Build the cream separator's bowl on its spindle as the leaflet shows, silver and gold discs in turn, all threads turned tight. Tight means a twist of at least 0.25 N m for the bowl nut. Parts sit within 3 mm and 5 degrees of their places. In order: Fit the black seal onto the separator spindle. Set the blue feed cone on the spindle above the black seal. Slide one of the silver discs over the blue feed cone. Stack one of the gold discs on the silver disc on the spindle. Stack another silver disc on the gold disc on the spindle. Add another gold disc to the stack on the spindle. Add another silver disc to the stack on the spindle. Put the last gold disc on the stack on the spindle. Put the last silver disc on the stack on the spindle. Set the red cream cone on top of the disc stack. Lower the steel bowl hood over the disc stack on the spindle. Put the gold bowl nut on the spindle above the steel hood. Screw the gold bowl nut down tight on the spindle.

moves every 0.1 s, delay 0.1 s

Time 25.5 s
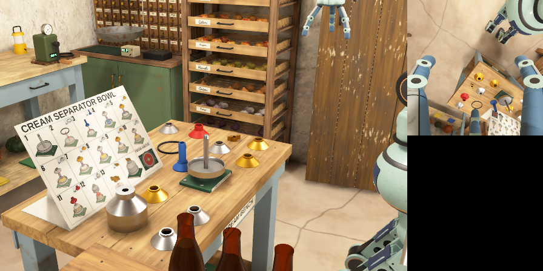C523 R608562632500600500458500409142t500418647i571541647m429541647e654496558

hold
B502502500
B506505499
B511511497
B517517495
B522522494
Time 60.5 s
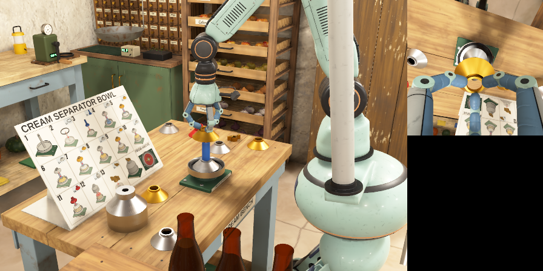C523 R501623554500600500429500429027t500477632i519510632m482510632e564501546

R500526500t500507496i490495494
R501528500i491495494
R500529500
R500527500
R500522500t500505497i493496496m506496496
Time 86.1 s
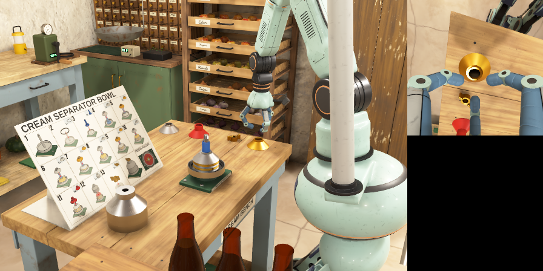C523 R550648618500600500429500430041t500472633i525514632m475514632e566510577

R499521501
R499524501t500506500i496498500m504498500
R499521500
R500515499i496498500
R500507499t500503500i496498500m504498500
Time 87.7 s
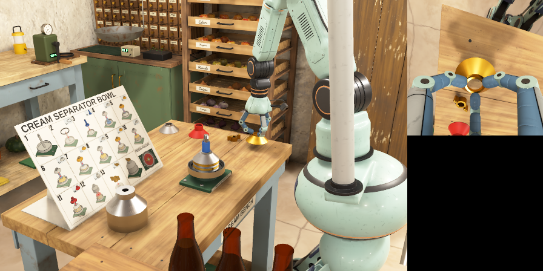C523 R547650615500600500429500430027t500477632i519511632m482510632e564511577

R471473463
R470474462t500507496i492495495m508496495
R470474461i491494495m509495495
R470474461t500508496m510495495
R471474462t500508495i490493494m511494494
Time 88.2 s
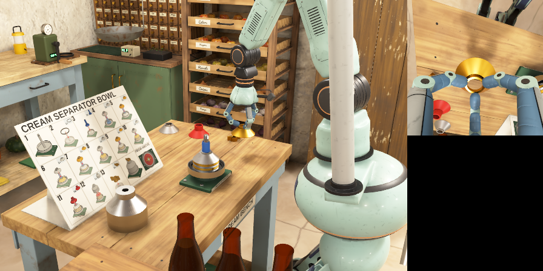C523 R532635595500600501429501430027t500478632i518511632m482510632e568502558

R470473462t500509495i489493493m511494493
R469474461
R469476461t500510494i488492492m512493492
R469479461
R468485459
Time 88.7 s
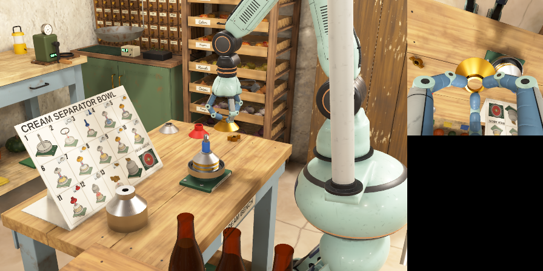C523 R516621574500600501429501430027t500478633i518511632m482510632e573499547

R468492459
R474498467
R481500476
R490501487
Rt500507496i492494496m509496495
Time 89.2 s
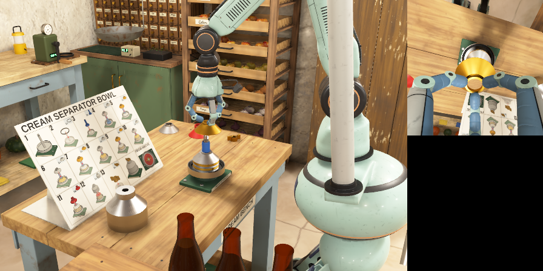C523 R502617555500600501429501430027t500478633i518511632m482510632e569499545

hold
Ri492494495
R499501500
R499508500
R500516500
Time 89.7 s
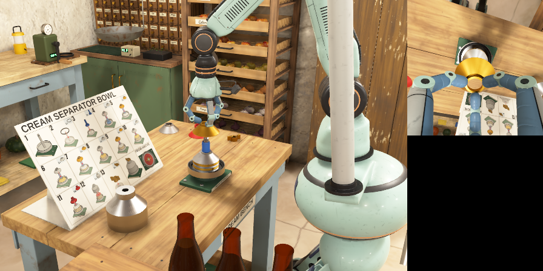C523 R501617554500600500429500430027t500478633i519511633m482511632e568500545

R500525501
R500530500
R500529500
R500525500t500508495i490494493m510495494
R501522500t500507496i491495494m508496495
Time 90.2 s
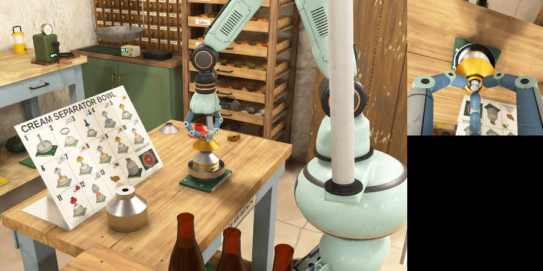C523 R501630554500600500429500430027t500478633i519511633m482511632e559503547

R500519500t500505497i493496496m506497497
R500513500t500502499i498498499m502499499
R500507500t500499500i501500500m499501500
R500502500t500496500i503502500m497502500
Rt500494500i505503500m495503500
